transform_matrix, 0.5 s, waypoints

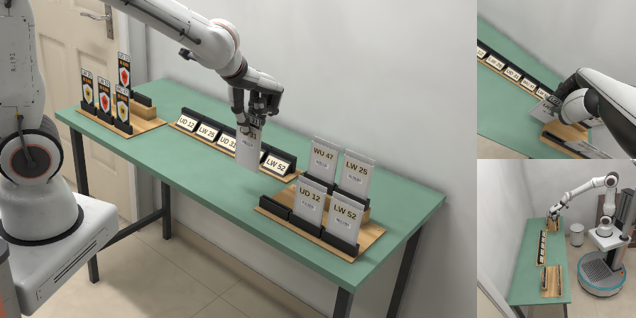R 490 -294 205, 7 -3 -100, 95 -32 7, 0, tips 22 57 176, 34 78 177, 10 78 177, -14 58 83, -29 54 77. Base. Camera -580 -690 770, 81 32 -50, 39 -92 5
matrix: 0.317 0.946 0.066 0.490 0.948 -0.316 -0.030 -0.294 -0.008 0.072 -0.997 0.205; gripper: 0.000; thumb: 0.022 0.057 0.176; index: 0.034 0.078 0.177; middle: 0.010 0.078 0.177; ring: -0.014 0.058 0.083; little: -0.029 0.054 0.077
base: 0.000 0.000 0.000

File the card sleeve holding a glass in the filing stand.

matrix: 0.308 0.949 0.066 0.646 0.951 -0.307 -0.023 -0.168 -0.001 0.069 -0.998 0.211; thumb: 0.026 0.094 0.158; index: 0.030 0.061 0.170; middle: 0.008 0.059 0.168; ring: -0.014 0.058 0.082; little: -0.028 0.054 0.077
